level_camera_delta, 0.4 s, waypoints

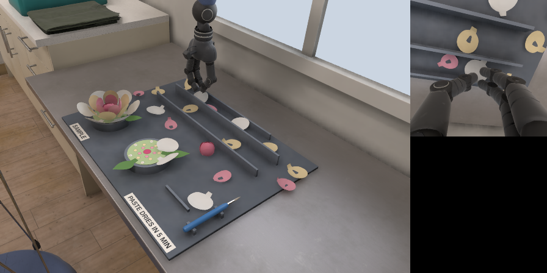R 0 569 1071, -3 100 4, -70 -4 71, 0, tips 0 -13 177, 15 11 178, -15 9 179. Base. Camera 634, 2 60 80, 100 -3 0

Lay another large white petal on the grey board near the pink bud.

R496501496514513486520t500490500i500509500m500511500 B500500500
